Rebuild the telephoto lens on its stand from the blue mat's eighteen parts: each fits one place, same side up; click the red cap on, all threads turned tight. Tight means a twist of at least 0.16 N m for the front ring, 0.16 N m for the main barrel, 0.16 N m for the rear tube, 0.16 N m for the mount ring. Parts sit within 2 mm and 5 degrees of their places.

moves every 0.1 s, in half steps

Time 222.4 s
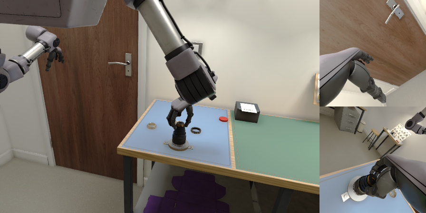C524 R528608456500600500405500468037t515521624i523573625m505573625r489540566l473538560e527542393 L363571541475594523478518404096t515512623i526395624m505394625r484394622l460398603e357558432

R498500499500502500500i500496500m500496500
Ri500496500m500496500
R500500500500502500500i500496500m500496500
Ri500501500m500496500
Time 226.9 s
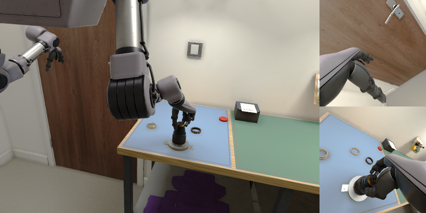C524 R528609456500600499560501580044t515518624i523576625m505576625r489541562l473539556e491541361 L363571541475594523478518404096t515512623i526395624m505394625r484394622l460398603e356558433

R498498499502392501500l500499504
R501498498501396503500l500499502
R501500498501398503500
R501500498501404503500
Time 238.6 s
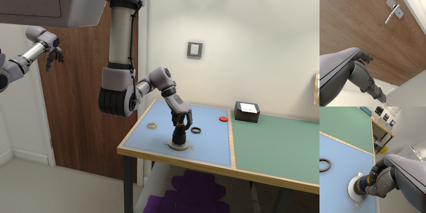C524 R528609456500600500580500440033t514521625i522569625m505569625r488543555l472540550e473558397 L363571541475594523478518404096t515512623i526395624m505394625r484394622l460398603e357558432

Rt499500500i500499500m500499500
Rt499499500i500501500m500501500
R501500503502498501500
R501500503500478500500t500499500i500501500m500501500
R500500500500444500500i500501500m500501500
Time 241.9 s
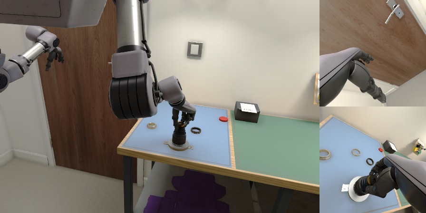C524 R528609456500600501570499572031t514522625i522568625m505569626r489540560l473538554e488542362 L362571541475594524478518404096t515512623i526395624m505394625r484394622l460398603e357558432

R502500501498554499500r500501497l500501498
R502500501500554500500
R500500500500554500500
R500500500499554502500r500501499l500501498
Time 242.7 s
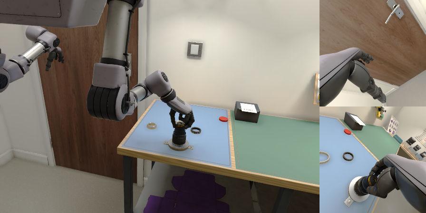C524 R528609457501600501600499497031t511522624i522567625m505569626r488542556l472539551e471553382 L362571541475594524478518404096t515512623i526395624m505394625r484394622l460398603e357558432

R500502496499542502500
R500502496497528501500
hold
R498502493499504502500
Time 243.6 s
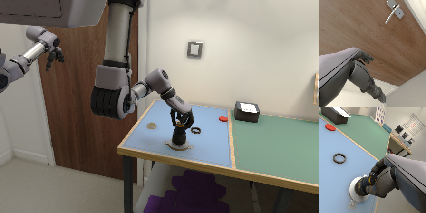C524 R529609457500600501597500476032t513522625i522566625m505570626r488543555l472540550e471556388 L363571541475594524478518404096t515512623i526395624m505394625r484394622l460398603e357558433

hold
Rt500501500i500500499m500501500
R499502497500502500500t500500499m500501500
R499500497t500496499i500503500m500505500r500500501
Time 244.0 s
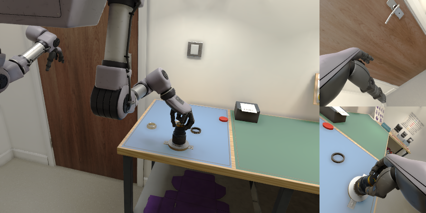C524 R528609456500600500596500474035t514520625i522569625m505571626r488543555l472540550e471556388 L363571541475594524478518404096t515512623i526395624m505394625r484394622l460398603e357558432

R498496499t500493499i501508500m500508499r500498505l500499504
R500488500t501492500i501513500m500510500r500499505l501497505
R502484505502496501500t501492500i501513500m500510500r500499505l501498506
R503486525500486500500t501492500i501511500m500510500r500499505l500499505
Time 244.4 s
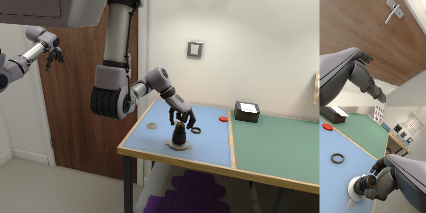C524 R528607457500600500597500475055t514512624i524582625m505582626r488542560l473537555e471556388 L363571541475594523478518404096t515512623i526395624m505394625r484394622l460398603e357558432

R504494551500474500500t500491501i501509501m500510500r500499505l500500504
R504510577500460500500t500490501i501509501m500511500r500499504
R507526593500452500500t500493500i501506500m500507500
R506536605500444500500m500502500
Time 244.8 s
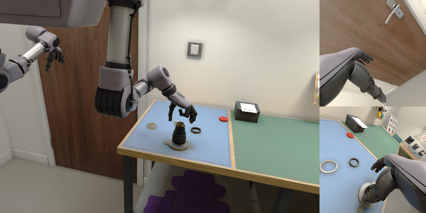C524 R529609472500600500600500502079t514500625i525593626m505595626r489540566l473537559e472558396 L363571541475594523478518404096t515512623i526395624m505394625r484394622l460398603e357558432

R506538612502440501500
R507538608502442501500
R508538602502446501500
R507534586503454499500
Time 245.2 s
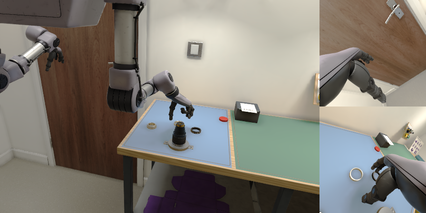C524 R531617495500600499590501544080t515499624i525594625m505594626r489540566l473537559e478560410 L363571541475594524478518404096t515512623i526395624m505394625r484394622l460398603e357558432

R505528564503466499500
R503524537502480501500
R502520518502490501500
R500514504
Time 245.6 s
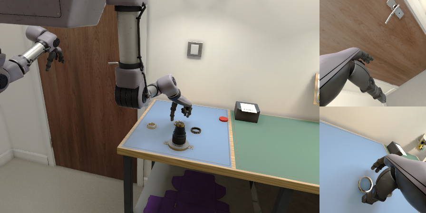C524 R532623505500600500581500559080t515499624i525594625m505594626r489540566l473537559e481560416 L363571541475594524478518404096t515512623i526395624m505394625r484394622l460398603e357558432

hold
R500502500
hold
hold
hold
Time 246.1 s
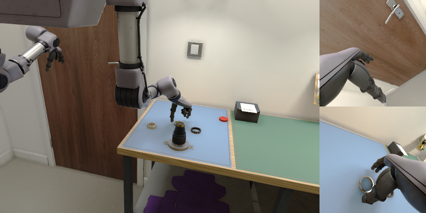C524 R532623505500600500581500559080t515499624i525594625m505594626r489540566l473537559e481560416 L363571541475594523478518404096t515512623i526395624m505394625r484394622l460398603e357558432

R500508500t500505500i500496500m500497500
R500516500t500506500i500495500m500495500
R502522501t500506500i500495500
R502524501t500506500i500495500m500495500
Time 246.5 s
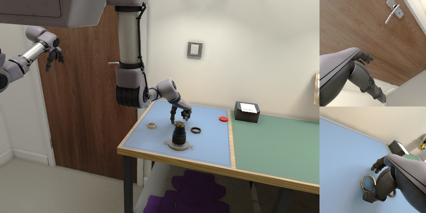C524 R532627505500600500581500559069t515505624i524589625m505590626r489540566l473537559e481560417 L363571541475594523478518404096t515512623i526395624m505394625r484394622l460398603e357558432

R500520500t500506500i500495500m500495500
R500516500t500505500i500495500m500495500
R499510502t500505500i500495500m500495500
Rt500505500i500495500m500495500
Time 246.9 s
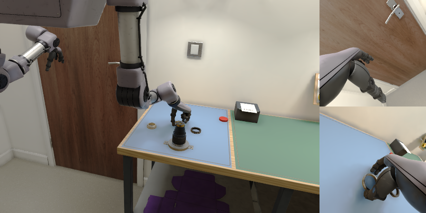C524 R532630505500600500581500559056t515512624i524582625m505583626r489540566l473537559e482560418 L363571541475594523478518404096t515512623i526395624m505394625r484394622l460398603e357558432

R500502500t500504500i500495500m500495500
Rt500504500i500495500m500495500
Rt500504500i500495500m500495500
Rt500499500i500499500m500494500
Rt500501500m500499499
Rt501506500i500498500m500498499r500500499l500500499
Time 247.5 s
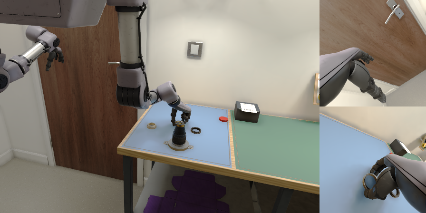C524 R532630505500600500581500559050t515513624i523578625m505578626r489540566l473537559e482560418 L363571541475594523478518404096t515512623i526395624m505394625r484394622l460398603e357558432

Rt501512499i500495500m500497499r500500497l500500497
Ri500495499m500496499
R500500500t501511499i500494499m500494499r500500497l500500497
R500492500r500500497l500500498
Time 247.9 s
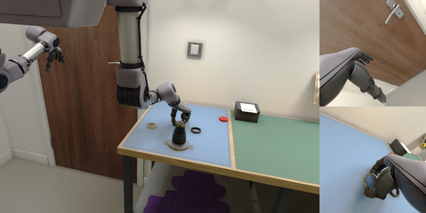C524 R532630505500600500581500559047t515516624i523577625m505578625r489540563l473537556e482560418 L363571541475594523478518404096t515512623i526395624m505394625r484394622l460398603e357558432

R499480497l500500498
R499466485r500500497l500500498
R498456467
R495450442r500501497l500501498
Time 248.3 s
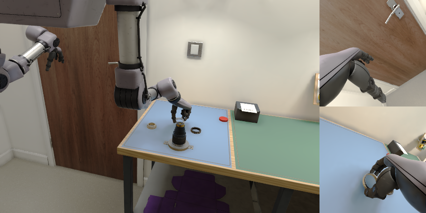C524 R532623501500600500581500559047t515515624i523577625m505578625r489540559l473537554e481560413 L363571541475594523478518404096t515512623i526395624m505394625r484394622l460398603e356558433

R494444422500496500500
R493438407500476500500
R492436400498454499500r500501498l500501499
R492432394498442499500
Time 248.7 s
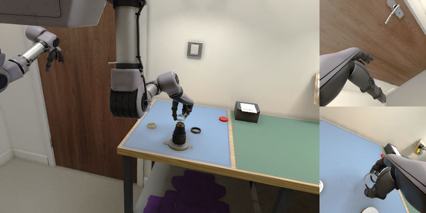C524 R530610482501600500569499572047t515515624i523577625m505578625r488541557l473539552e483556388 L362571541475594523478518404096t515512623i526395624m505394625r484394622l460398603e356558433

R493432396500442500500
R492442409500448500500
R492456422499456502500t500511498r500501500l500501499
R492484443499464502500
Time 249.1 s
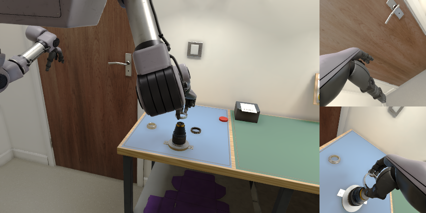C524 R528597461502600500536499593047t515516624i523577625m505578625r488542556l472539551e507534359 L362571541475594523478518404096t515512623i526395624m505394625r484394622l460398603e356558433

R495510464499474502500
R496520483499486502500
R500518494
R500514500
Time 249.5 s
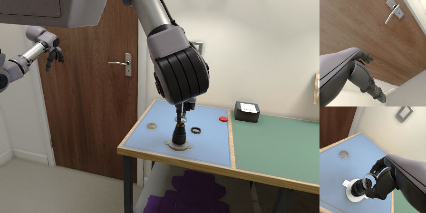C524 R527600456501600500524500597046t514516624i523577625m505578625r488543556l472540551e513528355 L363571541475594523478518404096t515512623i526395624m505394625r484394622l460398603e356558433

hold
hold
R502500501
hold
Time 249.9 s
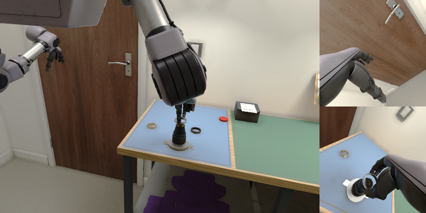C524 R527601456501600500525500597046t514516624i523577625m505578625r488543556l472540551e512528356 L363571541475594523478518404096t515512623i526395624m505394625r484394622l460398603e357558432

hold
hold
R501512498502500501500
R501524496
R501530498
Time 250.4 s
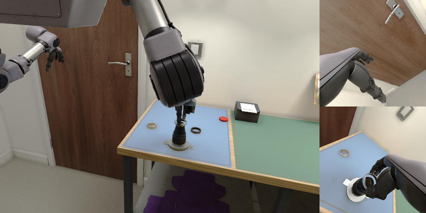C524 R527604456500600501525499597046t514516624i523577625m505578625r488543556l472540551e510530356 L363571541475594523478518404096t515512623i526395624m505394625r484394622l460398603e357558432

R500526500
R500518500500508500500
R500512500500518500500
R500512500500526500500
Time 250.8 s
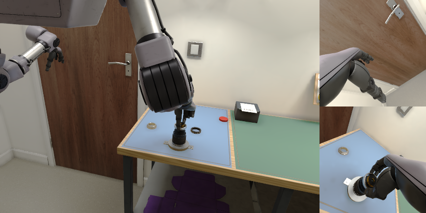C524 R528608456500600501531499595046t514516624i523577625m505578625r488543556l472540551e504534357 L363571541475594523478518404096t515512623i526395624m505394625r484394622l460398603e357558432

R500512500500532500500
R499512502500528500500
R500512500500520500500
R500508500500510500500
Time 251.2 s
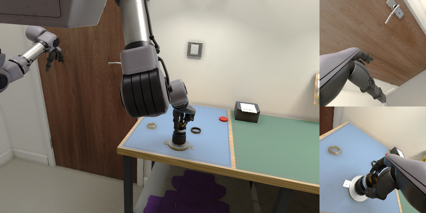C524 R527611456500600501549499587047t514516624i523577625m505578625r488543556l472540551e495539359 L362571541475594524478518404096t515512623i526395624m505394625r484394622l460398603e357558432

hold
hold
Rt501508500i500496500m500496500
R500500500500502500500t500503500i500499500m500499500
Rt500499500i500501500m500501500
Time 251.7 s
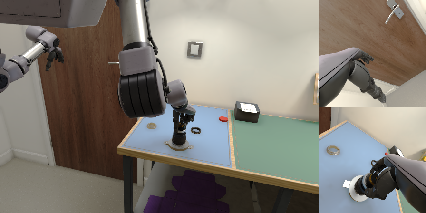C524 R527611456500600501551499586047t514515624i523577625m505578626r488543556l472540551e494539360 L363571541475594523478518404096t515512623i526395624m505394625r484394622l460398603e357558432

R500502500500502500500
R500500500t500499500i500501500m500501500
R500496500i500501500m500501500
R500490500t500497500i500503500m500503500
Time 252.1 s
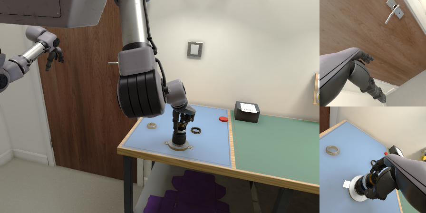C524 R527611456500600501551499586051t514513624i523579625m505579625r488543556l472540551e494539360 L363571541475594523478518404096t515512623i526395624m505394625r484394622l460398603e357558432

R500480500t500494500i501507500m500506500r500499503l500499502
R501462503t501491500i501509500m500509500r500499505l500499504
R506452507500502500500t501490500i501511500m500511500r500499505l500499504
R524456531t501492500i501509500m500509500r500499505l500499505
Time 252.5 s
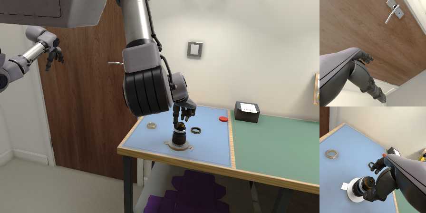C524 R528603457500600501552499585069t515505624i524589625m505589626r488542560l473539554e498537358 L363571541475594523478518404096t515512623i526395624m505394625r484394622l460398603e356558433

R543468560500502500500r500499505l500499504
R558490583498502499500i500502500r500499504l500499504
R564514589498504499500t500499500
R564526589500504500500
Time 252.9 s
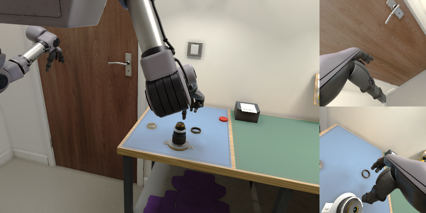C524 R540601473500600500554500584079t515500624i525594625m505594626r489540565l473538559e509544373 L363571541475594524478518404096t515512623i526395624m505394625r484394622l460398603e357558432

R563534587
R550554571500502500500
R536574551500504500500
R517572524
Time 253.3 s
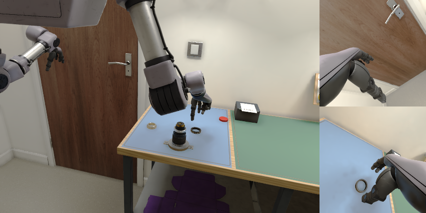C524 R551612488499600500555501583079t515500624i525594625m505594626r489540566l473538559e509552393 L363571541475594524478518404096t515512623i526395624m505394625r484394622l460398603e357558432

R504562506
R498544499
R498528499
R500516500
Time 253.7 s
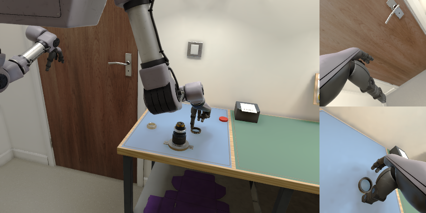C524 R552622489499600500556500583079t515500624i525594625m505594626r489540566l473538559e505554397 L362571541475594524478518404096t515512623i526395624m505394625r484394622l460398603e357558432

hold
R499504497
hold
hold
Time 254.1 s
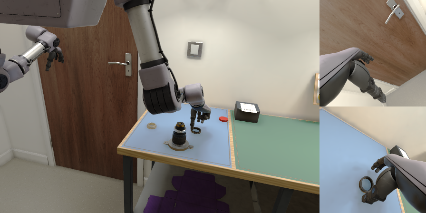C524 R552624489500600500556500583079t515500624i525594625m505594626r489540566l473538559e505555398 L363571541475594523478518404096t515512623i526395624m505394625r484394622l460398603e357558432

hold
R500506500t500504500i500497500m500497500
R501514498t500506500i500495500m500495500
R501522498
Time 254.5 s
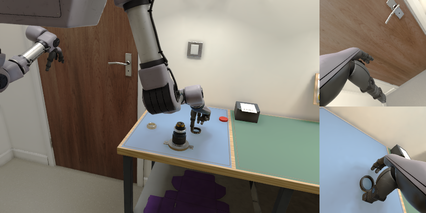C524 R552626489500600500556500583071t515504624i524590625m505590626r489540566l473538559e505555398 L363571541475594523478518404096t515512623i526395624m505394625r484394622l460398603e357558432

R500524500t500505500i500495500m500495500
R500520500t500505500i500495500m500495500
R500516500t500505500i500495500m500495500
R500512500t500505500i500495500m500495500
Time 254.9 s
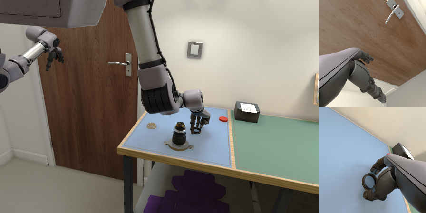C524 R552630489500600500556500583060t515510624i524584625m505585626r489540566l473538559e503555400 L363571541475594523478518404096t515512623i526395624m505394625r484394622l460398603e357558432

Rt500505500i500495500m500495500
Rt500504500i500495500m500495500
Rt500504500i500495500m500495500
Rt500504500i500495500m500494500
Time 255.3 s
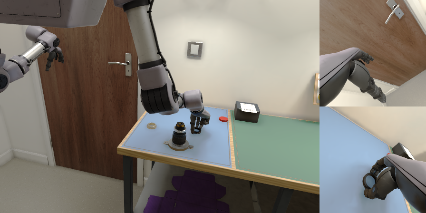C524 R552630489500600500556500583049t515514624i523578625m505579626r489540566l473538559e503556400 L363571541475594523478518404096t515512623i526395624m505394625r484394622l460398603e357558432

Rt500504500i500495500m500495500
Rt500499500i500495500m500499500
Rt500504500i500499500m500498499
Rt500509499i500498499m500496498r500500498l500500498
Rt501512499i500497500r500500497
Ri500496499m500496499l500500497
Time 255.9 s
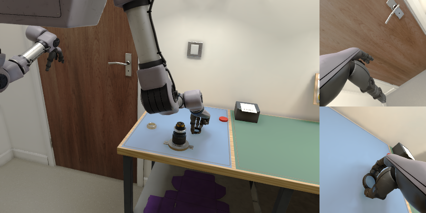C524 R552630489500600500556500583046t515515624i523576625m505577625r489540564l473538558e503556400 L363571541475594523478518404096t515512623i526395624m505394625r484394622l460398603e357558432

R500492500i500495499m500494499r500500497
R500482500t501510499i500494499r500500497l500500498
R500464500500496500500l500500498
R501446498500492500500r500501497l500500498
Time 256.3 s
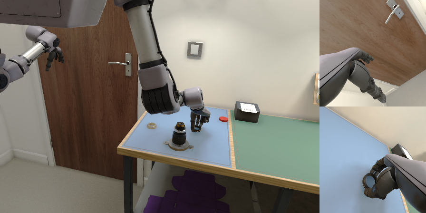C524 R551626489500600500555500584046t515515624i523576625m505576625r489540560l473538555e504555398 L362571541475594523478518404096t515512623i526395624m505394625r484394622l460398603e357558433

R497428492501488498500
R485418479500484500500r500501497l500501498
R465424452500482500500
R447436426500480500500
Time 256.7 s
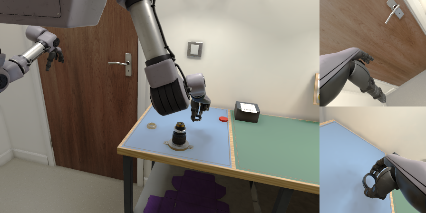C524 R548609484501600501545499589046t515515625i523576625m505576625r488542557l473539553e511549385 L363571541475594523478518404096t515512623i526395624m505394625r484394622l460398603e356558433

R435452413499478502500r500501499l500501498
R435462413499478502500
R442470422499482502500
R451478434499486502500
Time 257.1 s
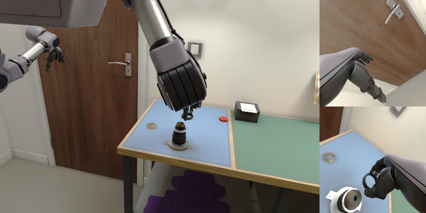C524 R534600465501600500531499595045t515515625i523576625m505576625r488543556l472539551e515534363 L363571541475594523478518404096t515512623i526395624m505394625r484394622l460398603e356558433

R460488448500488500500
R472498461500492500500
R485508479499496502500
R496514494
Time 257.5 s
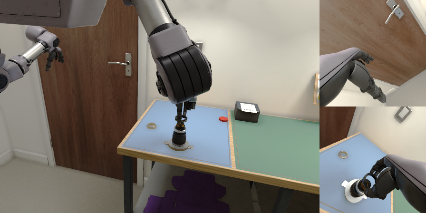C524 R528599457501600500525499597045t515515625i523576625m505576625r488543556l472539551e514527355 L363571541475594523478518404096t515512623i526395624m505394625r484394622l460398603e356558433

R500510500
R500504500
R501502498
hold
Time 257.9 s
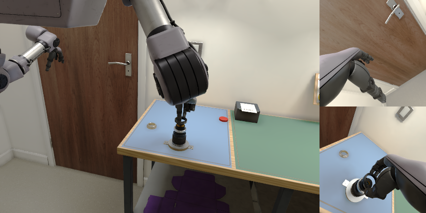C524 R528601456501600500525500597045t515515625i523576625m505576625r488543556l472539551e513528356 L363571541475594523478518404096t515512623i526395624m505394625r484394622l460398603e357558432

hold
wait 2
R500508500
R500518500
R500518500499504502500
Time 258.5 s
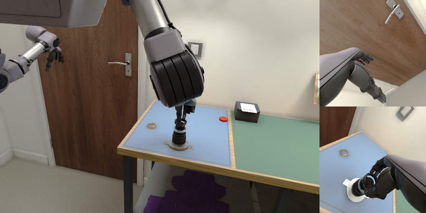C524 R527603456500600500525500597045t515515625i523576625m505576625r488543556l472539551e511529356 L363571541475594523478518404096t515512623i526395624m505394625r484394622l460398603e357558432

R500514500500510500500
R501510498500512500500
R498508499500516500500
R502510501500528500500
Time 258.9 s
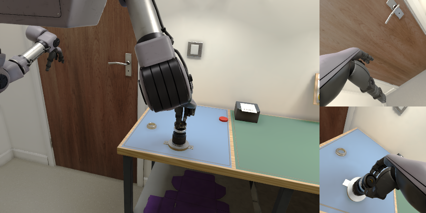C524 R528605456500600500536500593043t515517624i523575625m505575625r488543556l472539551e505533357 L363571541475594523478518404096t515512623i526395624m505394625r484394622l460398603e357558432

R499514502500536500500
R498514499498526499500t500507499i500495500m500495500l500501500
R499516497t501505500i500497500m500496500r500500501l500500501
R500516496500502500500t502505500i500497500
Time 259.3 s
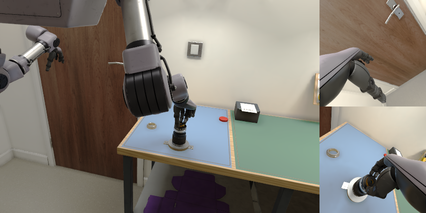C524 R528606457500600500550500587035t514521624i523571625m505572625r488543557l472540551e497538359 L363571541475594524478518404096t515512623i526395624m505394625r484394622l460398603e357558432

Rt502507499m500496499
hold
Rr500500499l500501499
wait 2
R499506497501508498500
R500500500501516498500
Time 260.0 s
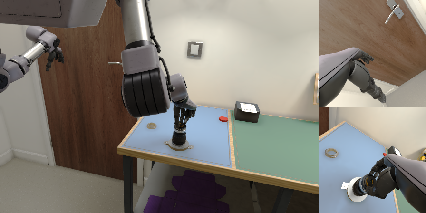C524 R528606457500600500554500584035t514521624i523570625m505572625r488543556l472540551e496538359 L363571541475594523478518404096t515512623i526395624m505394625r484394622l460398603e357558432

R499498502500518500500
R500500500500520500500
R500502500503518499500
R499504502501518498500
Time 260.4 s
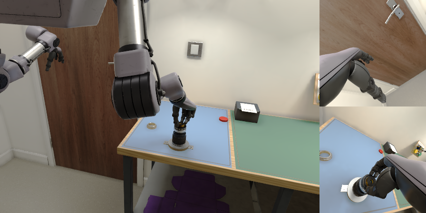C524 R528606457500600500565500576034t514522624i522569625m505572625r488543556l472540551e491541361 L363571541475594523478518404096t515512623i526395624m505394625r484394622l460398603e357558433

R501504503500518500500
R500506500500518500500
R500506500500510500500
hold
